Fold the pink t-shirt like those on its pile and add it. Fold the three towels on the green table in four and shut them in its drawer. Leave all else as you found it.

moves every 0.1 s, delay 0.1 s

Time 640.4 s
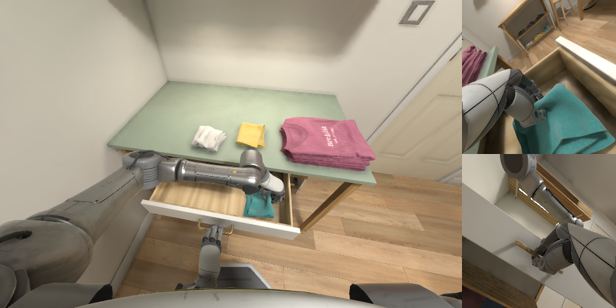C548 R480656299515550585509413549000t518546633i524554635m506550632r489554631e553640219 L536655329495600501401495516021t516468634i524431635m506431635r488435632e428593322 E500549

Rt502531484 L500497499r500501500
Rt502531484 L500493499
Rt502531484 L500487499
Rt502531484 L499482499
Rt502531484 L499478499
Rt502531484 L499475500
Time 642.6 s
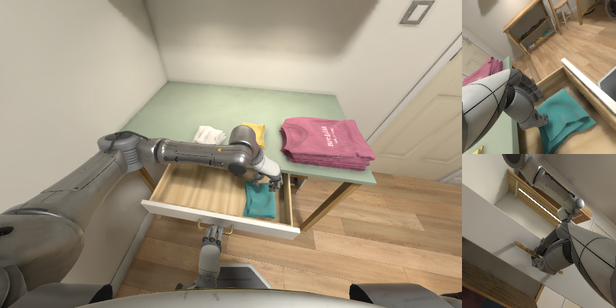C548 R480656299515550585509413549000t517544634i525555635m506550633r489554632e553640219 L526630330495600501401495516036t514475634i524423635m506424635r488423631e417579328 E500549

R500498498t500500499i500501500m500502500 L454483513e457478494
Rt500498499i500504500m500504500r500504500 L453482515500499500500e457475492
Rt499492500i500509500m500512502r500510500 L453481518500499501500e460474491
R501499499t498487500i500512500m500513501 L454480520500499502500
Rt497485501i500513501m500518502r500512500 L456478523499498503500
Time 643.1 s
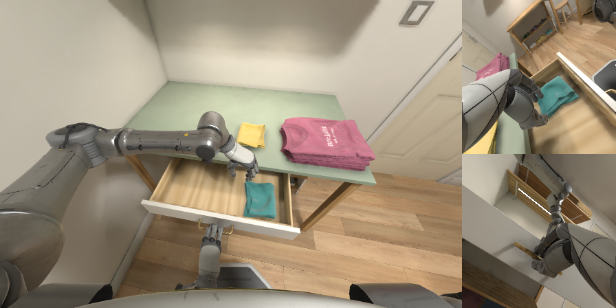C548 R480655298515550585509413549006t516538633i525561635m506559634r489562631e553640219 L500620339495600502401495514036t514475634i524423635m506424635r488423631e392566323 E500549

Rt498488501i500513501m500515501r500509499 L458476526499498503500
Rt499493500i500510500m500512501r500510500 L459476528500498503500
Rr500509500 L459477529500498503500
Rt500499500 L459480529500497503500
Ri500503500 L460483530500497503500
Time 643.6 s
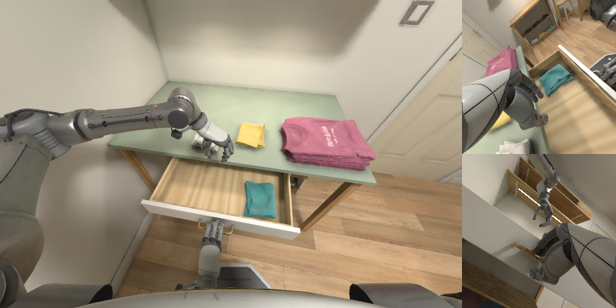C548 R480655298515550585509413549036t514523634i525576635m506577635r489575631e553640219 L480610352492600501401492511036t514475634i524423635m506424635r488423631e381556318 E500549

L460485531500496502500
Rt500501500 L459486533500495502500
Ri500502501 L459487533500495502500
Ri500502501 L459489533500495503500
L460491533501495503500
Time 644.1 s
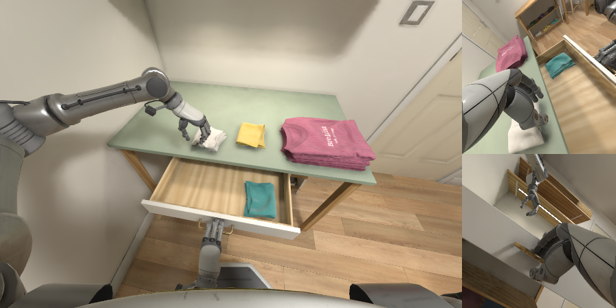C548 R480655298515550585509413549037t514524634i525577635m506578635r489579631e553640219 L456602370489599500401489502036t514475634i524423635m506424635r488423631e374549313 E500549

Ri500503501 L459494533501495502500e499491500
L458496532500494502500
L458498532500494502500
L458499531501494502500
Ri500504500 L457499531501494502500
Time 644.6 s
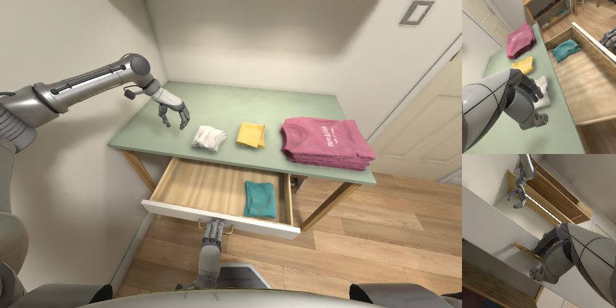C548 R480655298515550585509413549037t514524634i525577636m506578635r489579631e553640219 L435600386486599498401486493036t514475634i524423635m506424635r488423631e374546313 E500549

L457498531501494502500
L459499529500494502500
L462499525500494503500
L468499521501495503500
L477499516501497502500
